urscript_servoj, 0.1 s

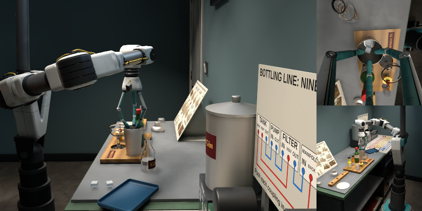R joints 112 37 -93 101 -76 95 97, 486 -81 164, 0 0 -100, -84 54 0, 30, tips 0 -21 199, 18 12 200, -18 11 199. Torso joints 290. Base. Camera 615 -1276 481, -2 98 -19, 100 2 -2
servoj([1.9502, 0.6495, -1.6207, 1.7617, -1.3218, 1.6564, 1.6850])
rq_move(212)
set_thumb([0.000, -0.021, 0.199])
set_index([0.018, 0.012, 0.200])
set_middle([-0.018, 0.011, 0.199])
set_torso([0.290])
set_base([0.000, 0.000, 0.0000])

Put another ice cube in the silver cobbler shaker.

servoj([1.9867, 0.6754, -1.5933, 1.7545, -1.2858, 1.7067, 1.6462])
rq_move(202)
set_thumb([0.000, -0.025, 0.199])
set_index([0.021, 0.013, 0.199])
set_middle([-0.022, 0.013, 0.199])
set_base([0.000, 0.000, 0.0001])
